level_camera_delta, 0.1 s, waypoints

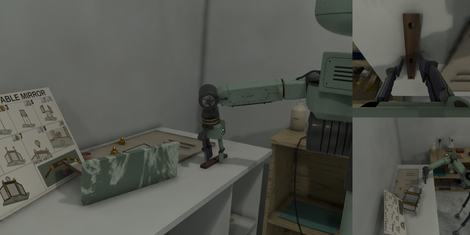R 164 403 1257, 19 94 29, -84 0 55, 40. Base. Camera 428, 1 21 98, 100 -5 0

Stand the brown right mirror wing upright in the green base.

R500490500500499500500 B501500500
